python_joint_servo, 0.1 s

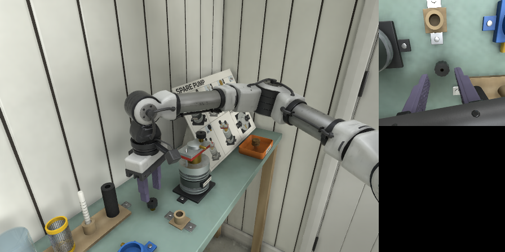R joints 23 97 -84 102 -82 94 -123, 685 237 63, 0 1 -100, -38 93 0, 42. Torso joints 526. Camera 276 469 445, 68 -61 -41, -67 -74 -2
arm.servo_j([0.409, 1.695, -1.469, 1.777, -1.431, 1.639, -2.151])
arm.gripper.move(0.042)
torso.move(0.526)

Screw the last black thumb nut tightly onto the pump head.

arm.servo_j([0.411, 1.674, -1.493, 1.785, -1.455, 1.618, -2.145])
